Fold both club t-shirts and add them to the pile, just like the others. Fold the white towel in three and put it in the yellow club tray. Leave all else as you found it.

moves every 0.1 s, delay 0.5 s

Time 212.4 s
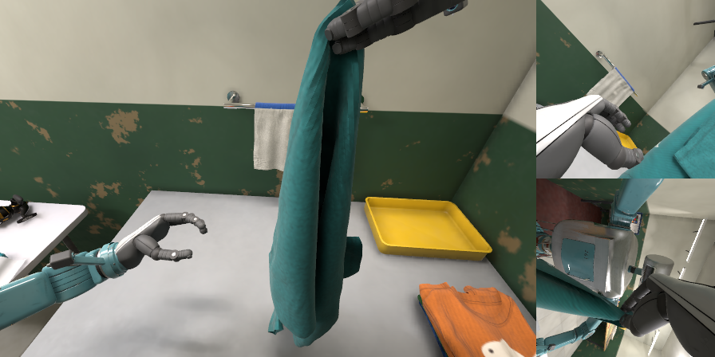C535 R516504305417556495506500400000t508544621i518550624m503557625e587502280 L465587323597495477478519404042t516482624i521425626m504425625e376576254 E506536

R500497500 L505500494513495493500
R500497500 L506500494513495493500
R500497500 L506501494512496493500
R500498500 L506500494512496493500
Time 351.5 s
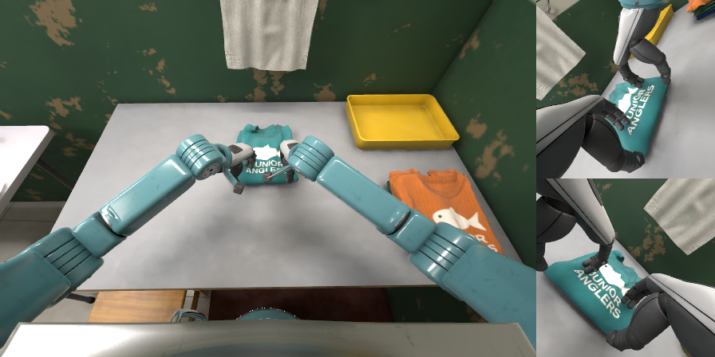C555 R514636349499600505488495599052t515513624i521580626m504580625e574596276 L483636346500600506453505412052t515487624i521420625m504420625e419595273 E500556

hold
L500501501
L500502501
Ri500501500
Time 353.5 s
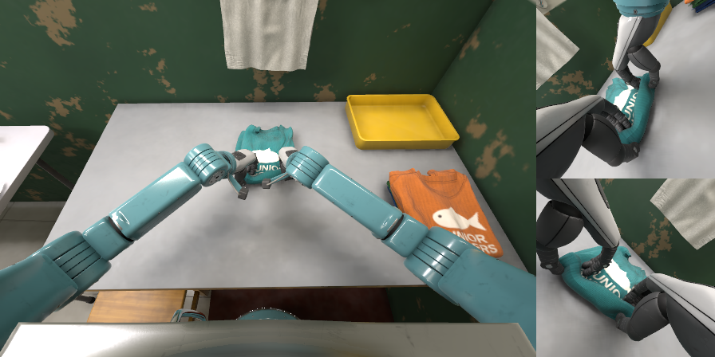C555 R513643351499600506488494599010t517541619i520562622m504568623e572597275 L485642348500600507453506412021t516467622i521433624m504429624e421597272 E500556

R501504501t500507498i500495499m500496499 L500503502t501491498i499509498m500505500
R501504501i500495499m500496499
R501503501t501514495i500491497m500494498 L500503501t501487496i500511497m500506499
R501503502t501516494i500489496m500493498 L500503501
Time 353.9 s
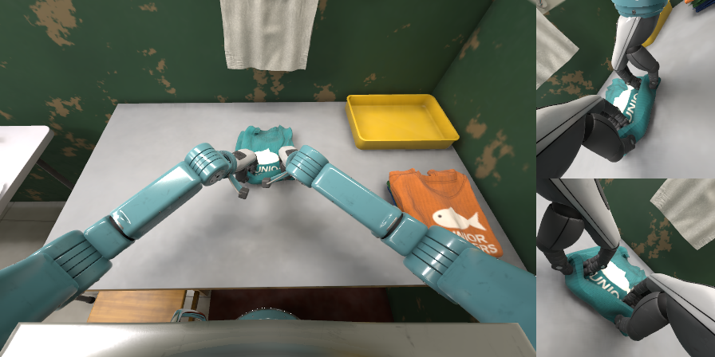C555 R513643351499600506488494599010t517538621i521560623m504565624e572597275 L485643348500600507453506412007t516459620i521438623m504436623e421597273 E500556

R501504502t501517493i499488496 L500503502t501483493i500513496m500507498
Rt501518493m500494499 Li499513496
R501503501i499488496 Lt501481492i499514495m500507497
Rt501519492i500487495m501494498 Li499515494
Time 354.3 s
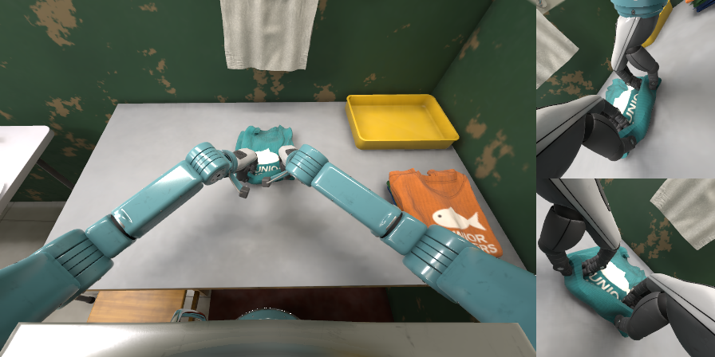C555 R513643352499600506488494599008t517538622i521559624m504563624e572597276 L485643349500600507453506412006t516460622i520440624m504439624e422596273 E500556

R501504501t501520492i500486495m501493498 L500503501t502480491m501507497
hold
hold
R501503501i499485494m500493497
Rt501521491
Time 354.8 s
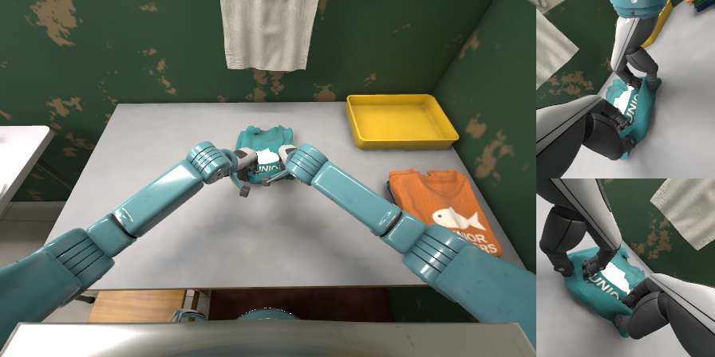C555 R513643352499600506488494599005t517539622i520558624m504560624e571597276 L485642349500600507453506412004t516461622i521441624m504441624e422596274 E500556

hold
hold
Rm500493498
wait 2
R501501501i500484494 L499500501
R501497501500501500500 L499497502
R501491503501501500500t502522491m501493497 L500491503501500500500m500507497
R501483504502500499500 L500483504
R500476506502500499500i500484493 L500476506502500500500
R499471508503500500500i500483493m500493497 L500471509502500500500i498516494
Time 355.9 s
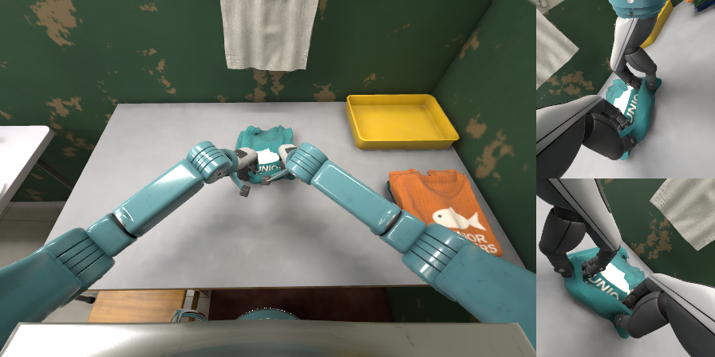C555 R513643353499600506488494599004t517539622i520558624m504558624e571596277 L486642349500600507453506412004t517460622i522441624m504441624e422596274 E500556

R499469509503501500500t502522490 L500470510502500500500
R500469511503501499500 L500469511503500500500
R499469512504500499500 L499470512504500501500t502480491
R499469513505500500500 L499470513505500500500m500507497
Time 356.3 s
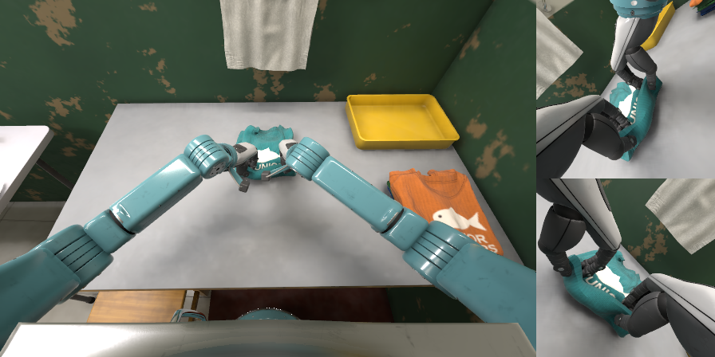C555 R513637354500600508489492599003t517540623i520558625m504557624e572596277 L485637350500600508453507412004t517460622i522441624m504442624e422595274 E500556

R499471514506500500500e500489511 L499470514506500500500
R499471516506500500500 L499471515506500500500
R500471516506500500500 L500471516506500500500
R500471516505500500500 L501471516506499500500
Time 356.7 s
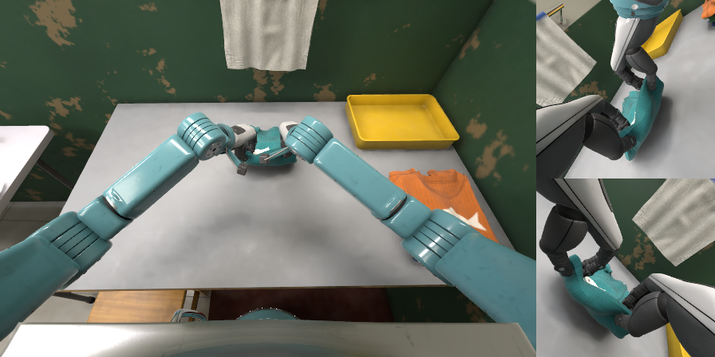C555 R513624358500599513490488599003t516540623i519558625m504557624e571593281 L485624355500599512453511412004t516460622i520441625m504442624e421592278 E500556

R501470516505499500500 L501470516506499500500
R501469515506499500500 L502469516505499500500
R502469515506498499500 L502469515505498500500
R502469516505498499500t502522490 L502469515505498499500
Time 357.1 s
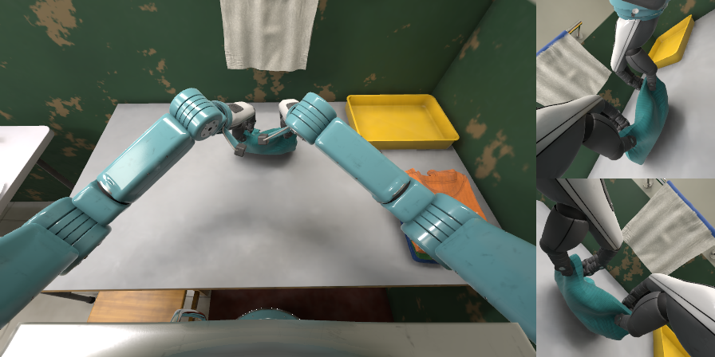C555 R513611365500598521489479597003t516540623i519558625m504557624e571589286 L485611362500598520453518414004t516460622i520441625m504442624e422588283 E500556

R502470515505498499500 L502470514506498499500
R502472514505498500500e503485510 L503472512506497499500
R503475514504496500500 L503475509504496500500
R505477513503493500500 L504478507503494501500i500517493
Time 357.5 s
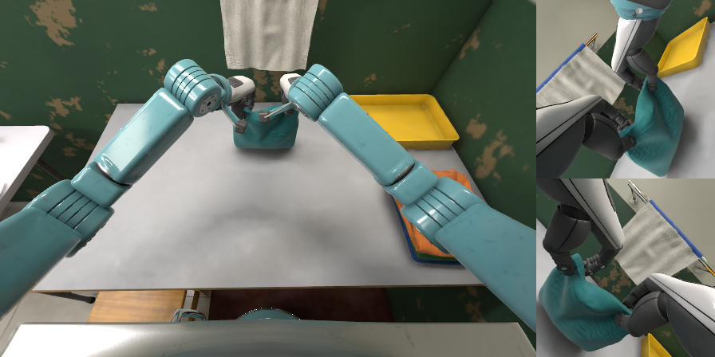C556 R513598372500596529488471595003t517540623i519558625m504557624e570584290 L486598369499596528454525415003t516460622i520441625m504442624e424583288 E500556

R507479512502491501500 L506479505502492501500e512488510
R508480512502491501500 L509480504501490501500
R510481511501491501500 L512481503501490501500
R512482510501490501500 L515482502501490501500t502480491
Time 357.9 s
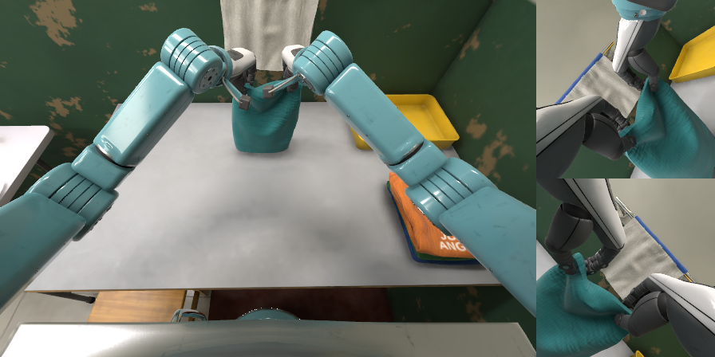C555 R514586378500594535485465592003t517540623i519558625m504557624e570578295 L487585375499593536458532415003t516460622i520441625m504442624e427579292 E500556

R514483509501490501500 L518483500501490501500
R515484508501491501500 L520484499501491501500
R516486508501491501500m501493497 L520486499501491501500
R516489507501491501500 L520488498501491501500e522482506
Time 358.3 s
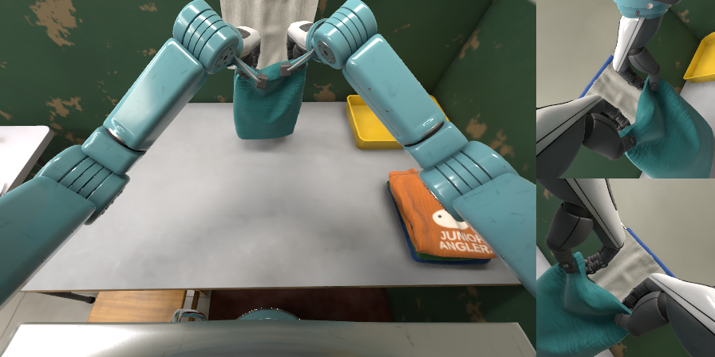C555 R516577384495592538473462589003t517540623i519558625m504557624e573572298 L489576377493593537468533411003t516460622i521441625m504442624e432574297 E500556

R514491505501492501500t501522490 L519491498501492501500e516480507
R512493504500494501500 L515493498501494500500e511481506
R508496503500496500500 L510496498501496500500e507486504
R505497501500497500500 L506498499500498500500e504491502
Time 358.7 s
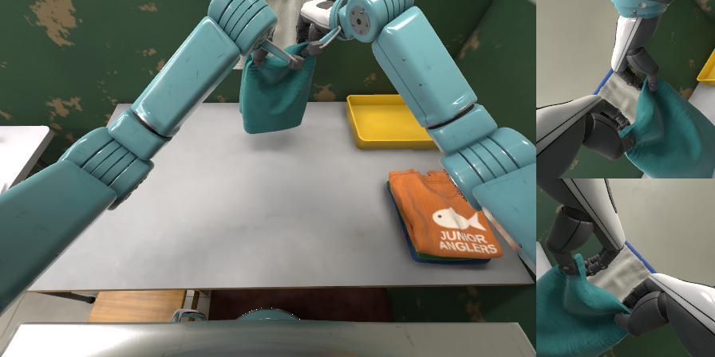C555 R522569388488592538462461584003t517540623i519558625m504557624e579567299 L497569377487592537481534408003t516460622i521441625m504442624e443568300 E500556

L503500499e502496501
hold
R500500500 L500500500
hold
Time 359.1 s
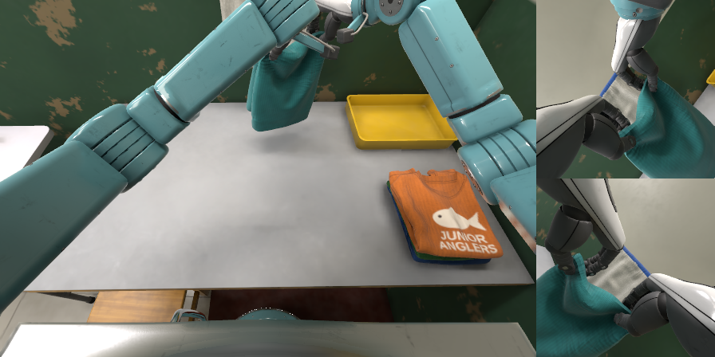C556 R528566390483592537453460578002t518540623i519558625m505557624e583563300 L504566376482591537491535407003t515460622i521441625m504442624e451559303 E500556

hold
hold
hold
hold
hold
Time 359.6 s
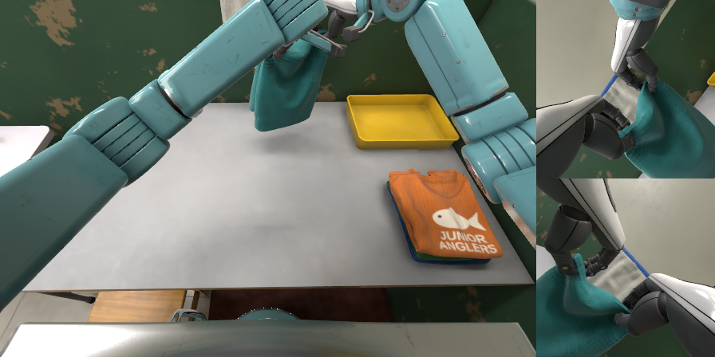C556 R529566390483592536452460578002t518540623i519558625m505557624e584562299 L505566376482592536491535407003t515460622i521441625m504442624e452558303 E500556

hold
R500497500 L500497500
R500494500 L500494500e498492503
R500491500 L500492500e497489504
R500491500 L500491500e498488504
R500492500 L500491500e498489503
R500493500 L500493500e498491502
L500496500e499495501
R500498500 Le500498501
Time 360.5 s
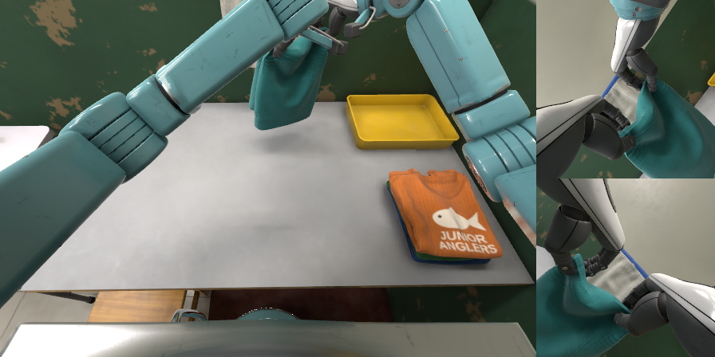C555 R529564390483592536452460578002t518540623i519558625m505557624e584562300 L505564376482592536491535407003t515460622i521441625m504442624e451556304 E500556

R500500500
hold
hold
hold
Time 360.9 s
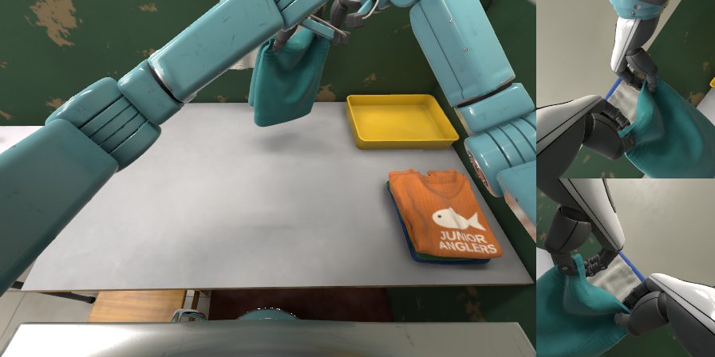C555 R529561390483592536452460578002t518540623i519558625m505557624e583560301 L505561376482592536491535407003t515460622i521441625m504442624e450552305 E500556

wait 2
Re495505500
Re488511500
Re483513500
Re481512499
hold
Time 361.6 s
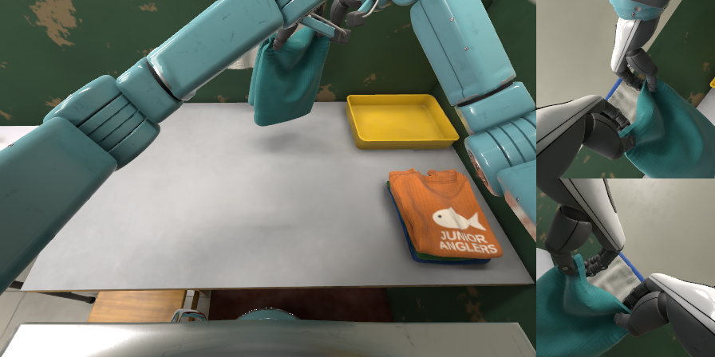C556 R529561390483592536452460578002t518540623i519558625m505557624e583560301 L505561376482592536491535407003t515460622i521441625m504442624e450552305 E500556

Re493504500
hold
hold
hold
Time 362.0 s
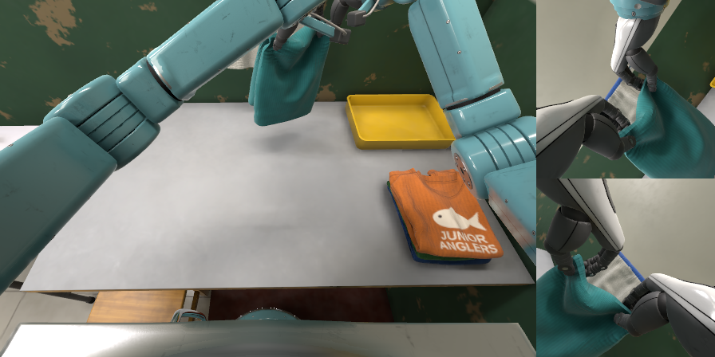C556 R529560390482592536452460578002t518540623i519558625m505557624e577564300 L505560376482592536491535407003t515460622i521441625m504442624e450551305 E500556

hold
hold
hold
hold
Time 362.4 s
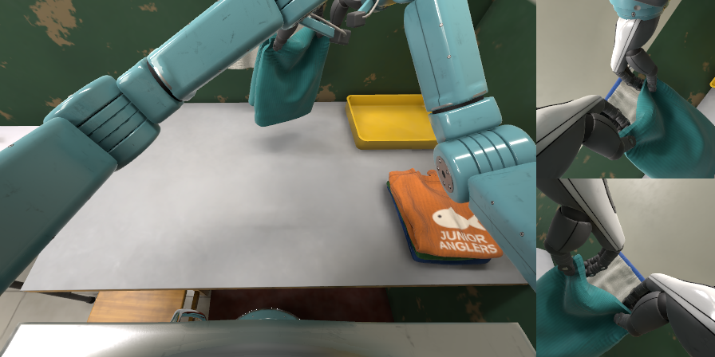C556 R529561390482592536452460578002t518540623i519558625m505557624e575565301 L505561376482592536491535407003t515460622i521441625m504442624e450552305 E500556

B500499498
B497496489
B493491475
B489486460
B485482448
B483479439
B481477434
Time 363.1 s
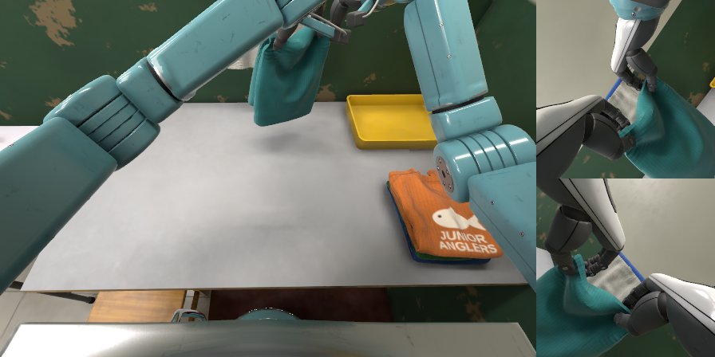C555 R529561390483592536452460578002t518540623i519558625m505557624e575565301 L505561376482592536491535407003t515460622i521441625m504442624e450552305 E500556

B481476432
B482477435
B484480441
Rm500493497 B486483451
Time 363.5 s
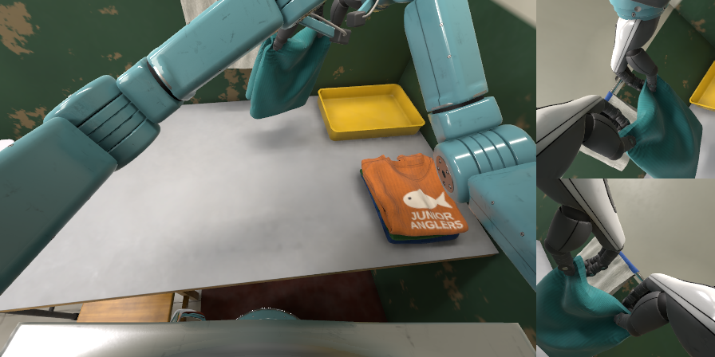C556 R529561390483592536452460578002t518540623i519558625m505557624e575565300 L505561376482592536491535407003t516460622i521441625m504442624e450552305 E500556

B490488464
B494493479
hold
hold
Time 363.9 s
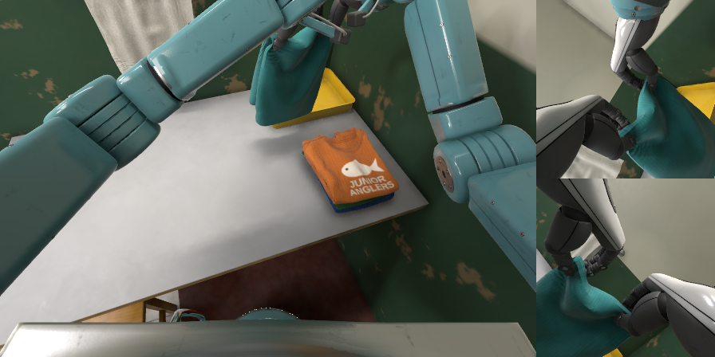C555 R529561390482592536452460578002t517540623i519558625m505557624e575565301 L505561376482592536491535407003t516460622i521441625m504442624e450552305 E500556

hold
hold
hold
hold
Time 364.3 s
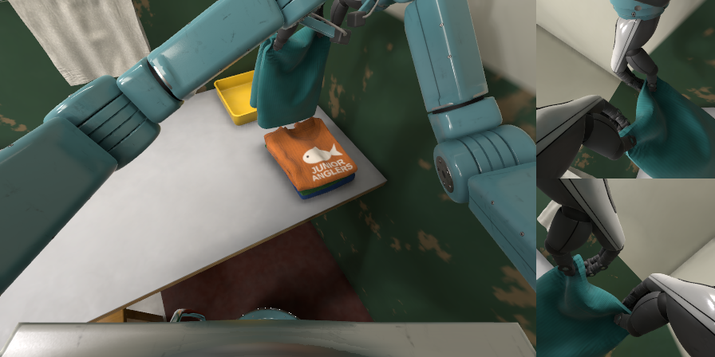C555 R528560390482591536452460578003t517540623i519558625m505557625e575565301 L505560376481591536491535407003t516460622i521441625m504442624e450552306 E500556

hold
hold
hold
hold
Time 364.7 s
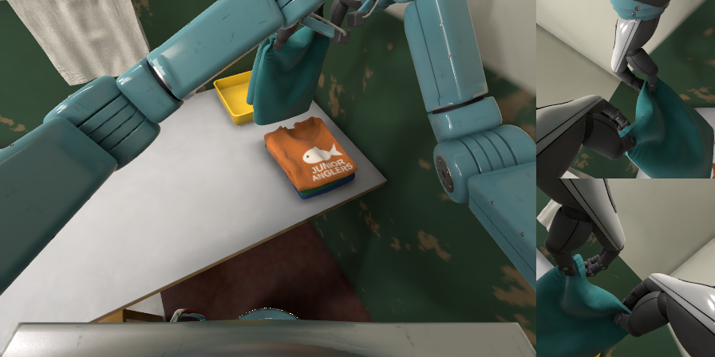C556 R529561390483592536452460578003t517540623i519558625m505557625e575565301 L505561376482592536491535407003t516460622i521441625m504442624e450552305 E500556

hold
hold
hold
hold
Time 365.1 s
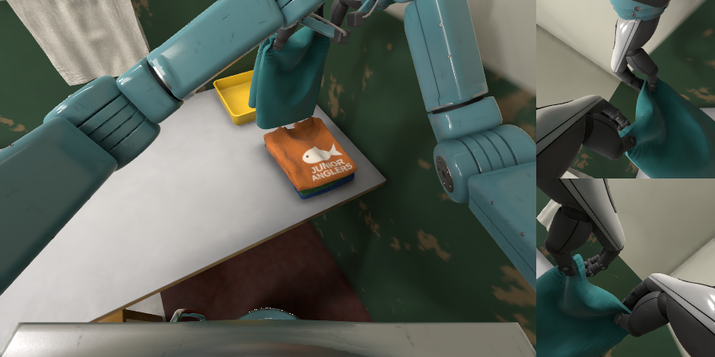C556 R529561390483592536452460578003t517540623i519558625m505557625e575565301 L505561376482592536491535407003t516460622i521441625m504442624e450552305 E500556

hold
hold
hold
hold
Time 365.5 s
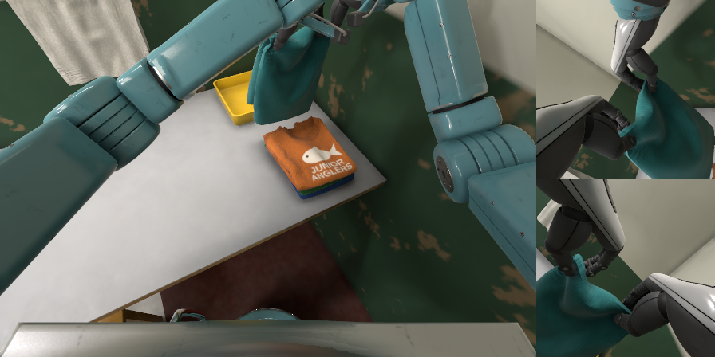C556 R529561390483592536452460578003t517540623i519558625m505557625e575565301 L505561376482592536491535407003t516460622i521441625m504442624e450552305 E500556

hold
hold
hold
R501501502 L501501502
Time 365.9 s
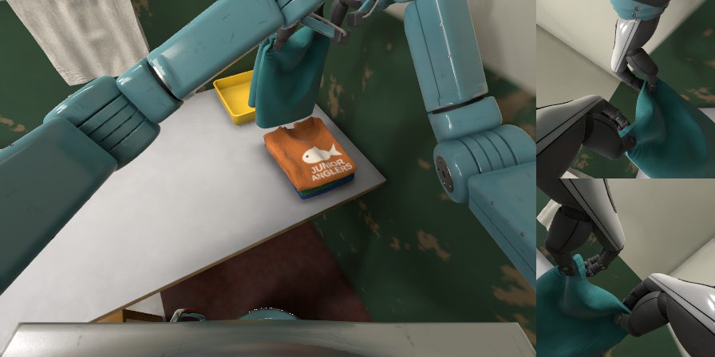C556 R529561390483592536452460578003t517540623i519558625m505557625e575565301 L505561376482592536491535407003t516460622i521441625m504442624e450552305 E500556

R502503504 L502503504e500495501
R504507507 L504506507e500492502
R506510510 L505510510e501492501
R505513512 L506514512501501500500e501493501
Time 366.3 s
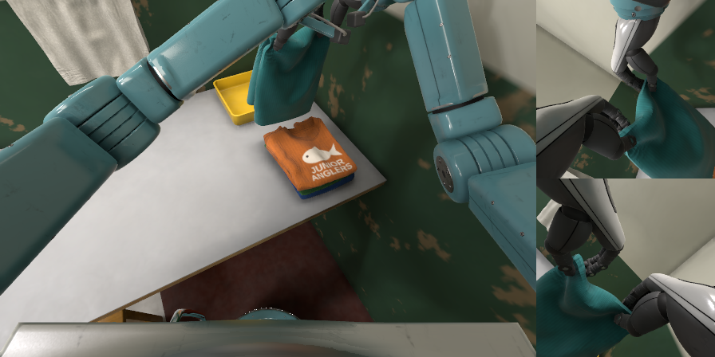C556 R529561390483592536452460578003t517540623i519558625m505557625e575565301 L505561376482592536491535407003t516460622i521441625m504442624e450552305 E500556

R504516513501501501500 L505517512e501494501
R501520513 L501519512e500496501
R499521511 L500520510e499498500
R501519503500500499500 L501519503500500499500e498498500
